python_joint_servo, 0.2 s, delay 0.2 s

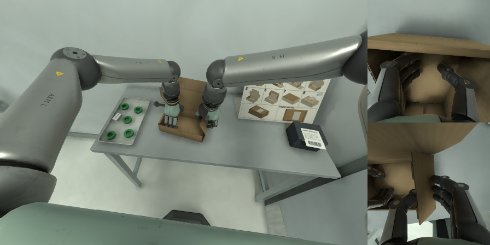R joints 108 15 -117 100 -64 -2 -85, 565 -48 98, 27 0 -96, -18 -98 -6, 11, tips 0 -16 145, 23 13 146, 0 13 147, -23 15 147. L joints 95 16 -116 74 -67 12 -42, 602 116 21, -1 -1 -100, 98 -19 -1, 36, tips 0 27 145, 23 -26 146, 0 -26 147, -23 -26 147. Torso joints 697. Base. Camera 127 9 618, 62 7 -78, 12 -99 0
right.servo_j([1.886, 0.259, -2.038, 1.751, -1.110, -0.040, -1.475])
right.gripper.move(0.011)
right.move_thumb(0.000, -0.016, 0.145)
right.move_index(0.023, 0.013, 0.146)
right.move_middle(0.000, 0.013, 0.147)
right.move_ring(-0.023, 0.015, 0.147)
left.servo_j([1.659, 0.287, -2.023, 1.292, -1.172, 0.212, -0.739])
left.gripper.move(0.036)
left.move_thumb(0.000, 0.027, 0.145)
left.move_index(0.023, -0.026, 0.146)
left.move_middle(0.000, -0.026, 0.147)
left.move_ring(-0.023, -0.026, 0.147)
torso.move(0.697)
base.move(0.000, 0.000, 0.000)

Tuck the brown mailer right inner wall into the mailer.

right.servo_j([1.884, 0.214, -2.033, 1.708, -1.129, -0.018, -1.468])
right.gripper.move(0.012)
right.move_middle(0.000, 0.014, 0.147)
right.move_ring(-0.023, 0.012, 0.146)
left.servo_j([1.632, 0.299, -2.025, 1.293, -1.136, 0.202, -0.746])
left.gripper.move(0.040)
left.move_thumb(0.000, 0.033, 0.147)
left.move_index(0.023, -0.040, 0.150)
left.move_middle(0.000, -0.025, 0.147)
torso.move(0.696)
